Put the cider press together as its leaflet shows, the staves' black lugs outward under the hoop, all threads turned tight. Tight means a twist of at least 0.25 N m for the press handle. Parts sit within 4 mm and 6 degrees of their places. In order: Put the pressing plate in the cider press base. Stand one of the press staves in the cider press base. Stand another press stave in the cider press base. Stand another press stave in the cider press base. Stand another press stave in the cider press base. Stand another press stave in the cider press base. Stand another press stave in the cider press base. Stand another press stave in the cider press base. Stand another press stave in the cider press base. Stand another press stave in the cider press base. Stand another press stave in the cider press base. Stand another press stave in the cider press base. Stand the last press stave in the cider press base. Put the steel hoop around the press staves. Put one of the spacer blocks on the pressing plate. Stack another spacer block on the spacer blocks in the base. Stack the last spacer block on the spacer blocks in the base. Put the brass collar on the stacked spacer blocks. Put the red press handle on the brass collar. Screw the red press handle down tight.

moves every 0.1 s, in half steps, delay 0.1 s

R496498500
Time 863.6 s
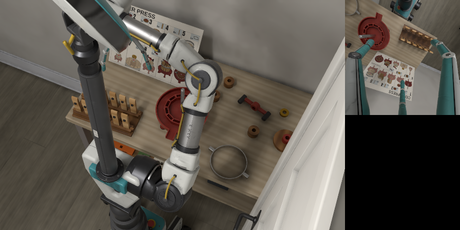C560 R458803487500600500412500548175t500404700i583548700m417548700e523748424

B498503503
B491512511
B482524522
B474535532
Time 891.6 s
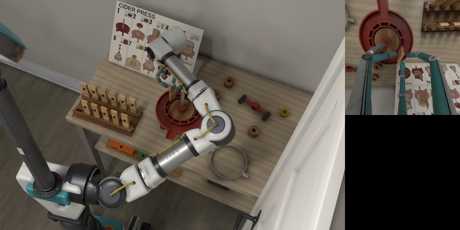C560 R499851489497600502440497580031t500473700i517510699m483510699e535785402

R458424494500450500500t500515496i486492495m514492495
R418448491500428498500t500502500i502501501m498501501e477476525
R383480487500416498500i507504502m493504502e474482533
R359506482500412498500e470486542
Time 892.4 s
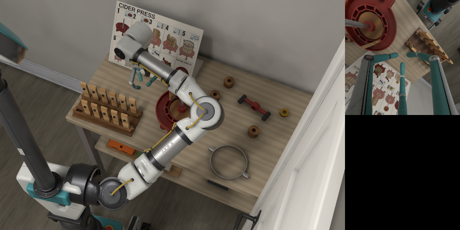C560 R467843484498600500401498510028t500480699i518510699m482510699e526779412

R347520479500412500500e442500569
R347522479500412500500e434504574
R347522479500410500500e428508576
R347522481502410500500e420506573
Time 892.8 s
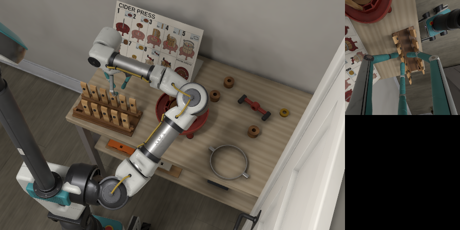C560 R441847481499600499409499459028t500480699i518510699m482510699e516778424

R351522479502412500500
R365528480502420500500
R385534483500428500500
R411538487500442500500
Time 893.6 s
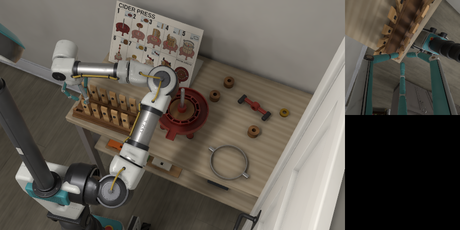C560 R407858477501600500462500407028t500480699i518510699m482510699e492783443

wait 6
R498500500
hold
hold
hold
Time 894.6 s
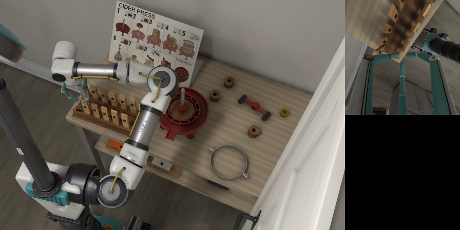C560 R407858477500600500463500407028t500480699i518510699m482510699e492783444

R500514498
R500528500
R500538500498500502500
R500538500
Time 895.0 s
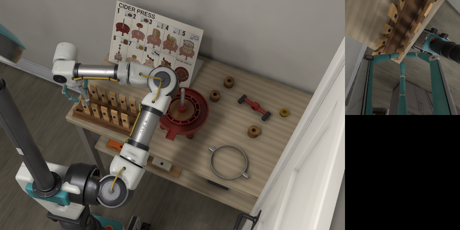C560 R407861477500600500463500407028t500480699i518510699m482510699e492784444

R498534500
R498528498t500503500i498499500m502499500
R496518498t500505500i496498500m504498500
Rt500505500i496498500m504498500
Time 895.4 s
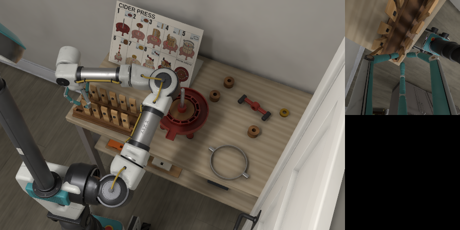C560 R407866477499600499463499407027t500480699i517510699m483510699e493788445

R498502498t500505500i496498500m504498500
Rt500505500i496498500m504498500
Rt500505500i496498500m504498500
Rt500499500i496497500m499500500
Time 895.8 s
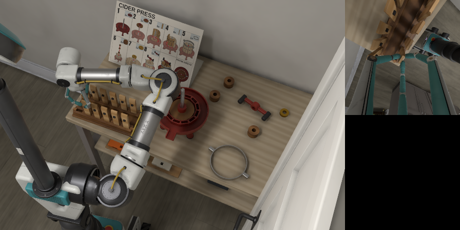C560 R407868477499600500463499407014t500487700i512508700m488508700e493789445

Ri496496500
Rt500510497i491494496m510493496
Rt500528489i474484486m530482486
Rt500541480i459475473m544474473
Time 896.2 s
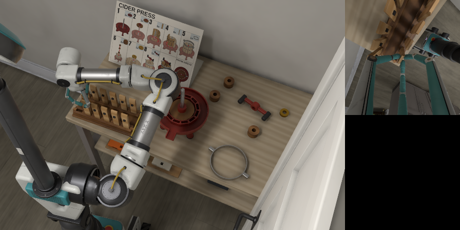C560 R407868477499600499463499407007t500488700i505506698m493506698e493789445

Rt500544476i459471470m541471471
R496494498i459469470m539470472
R496476498t500541478m538468471e498486496
R496454500t500540479e498476492
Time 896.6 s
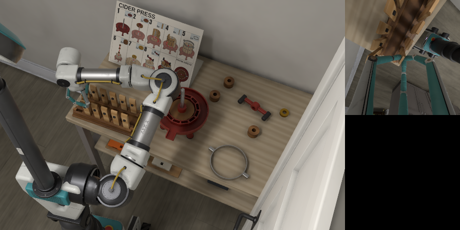C560 R407868477499600499463499407003t500491698i504507698m497507697e493789445

R498428500i461468470m538467471e497464488
R498406498e495454484
R498382498e493446480
R500368498500502498500i462467471m537467472e491440475
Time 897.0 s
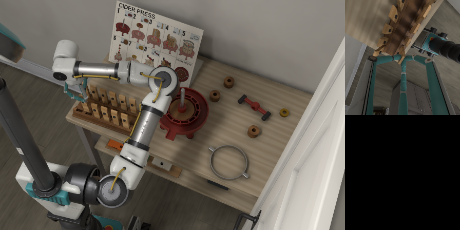C560 R407855477499600500463499407003t500490698i504506697m497506697e492784443

R514370501500510498500e502444470
R536388506500526500500e514452467
R567426516500550500500m535467472e540470460
R593462521500574500500e561482453
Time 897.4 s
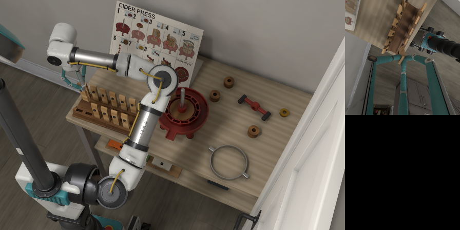C560 R411835478499600500455500411003t500490698i504506697m497506697e492774439

R613490527500588502500i463467472m535466473e571492450
R621502529500594502500e575498446
R623508529500596500500e571504448
R623508529500596500500i464467472m534466473e565506450
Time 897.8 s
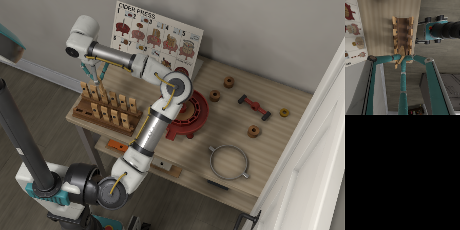C560 R427833482498600500422499438003t500489698i503505697m497505697e503771430

R623508529500596500500e559506451
R623508529500596500500e557508451
R623506529500596500500i465467473m533466474e551508453
R623506529500596500500e544510458
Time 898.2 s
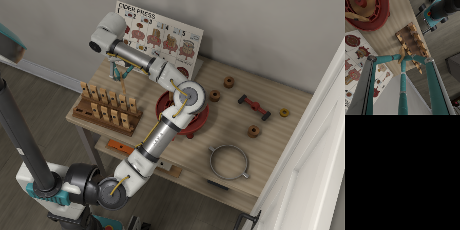C560 R451835488498600501400498497002t500489698i503505697m497505697e514772422

R621508529500596500500i457473468m542473469e540510460
R621508529500596500500e536512464
R621508529502596500500e532510466
R623506529502596500500e528512472
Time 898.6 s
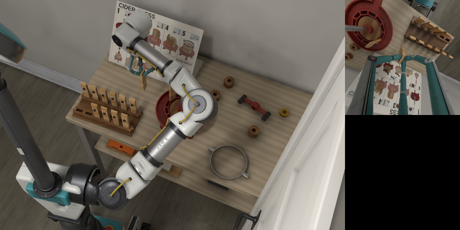C560 R472836493498600502414497551003t500490698i503506697m497506697e521773415

R623506529500596500500i458471469e523512477
R621508527500594500500e519512483
R613512523500592500500e515510487
R601516516500586498500
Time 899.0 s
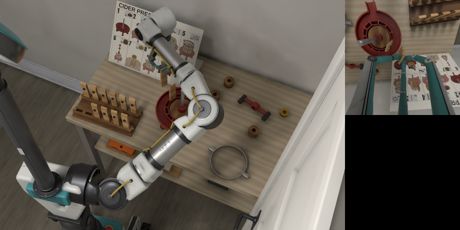C560 R493838499498600503454497589003t500490698i503506697m497506697e525775411

R574524498502560498500
R545530485502532498500
R521526481
hold
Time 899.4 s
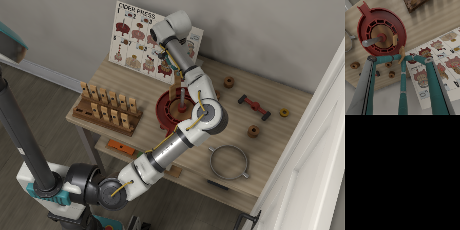C560 R506843499500600504486496599003t500490698i503506697m497506697e528777407

R498502496
hold
hold
hold
hold
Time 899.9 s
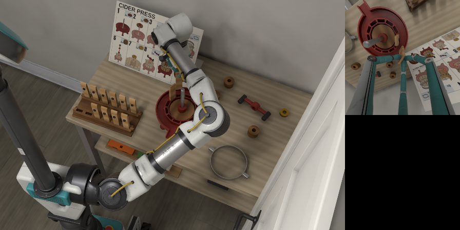C560 R507844498500600504486496599003t500490698i503506697m497506697e529778406

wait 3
R499500486
R500502474
R502504462
R502504462
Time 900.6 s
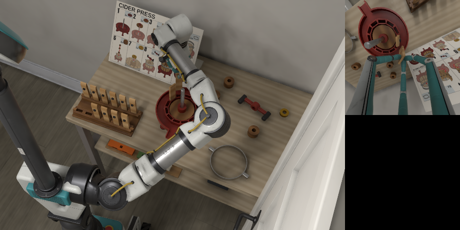C560 R507844497500600504486496599003t500490698i503506697m497506697e530778405

R502506470
R499508482498500500500
R498510492
R498512496e502504500
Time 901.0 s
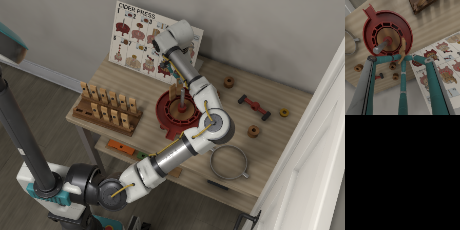C560 R507846491500600504486496599003t500490698i503506697m497506697e533780400

R498512498e502504500
R496512498e502504500
R496508498
hold
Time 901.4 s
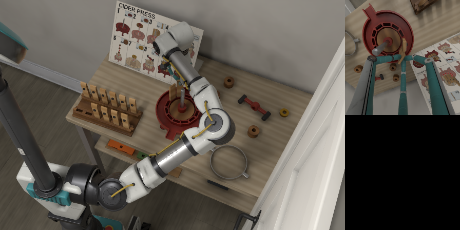C560 R508848491500600503486497599003t500490698i503506697m497506697e533780400

hold
hold
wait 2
R498506498
R498514498
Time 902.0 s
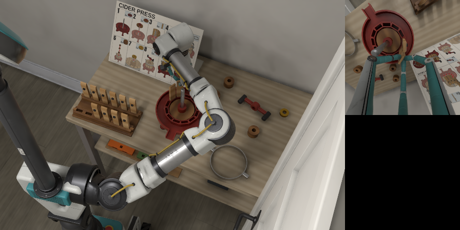C560 R507849491500600503486497599003t500490698i503506697m497506697e533780400

R498518498
R496516500t500532486i467478479m533478479
Rt500511496i488492494m512492494
Rt500499500i501500500m499500500
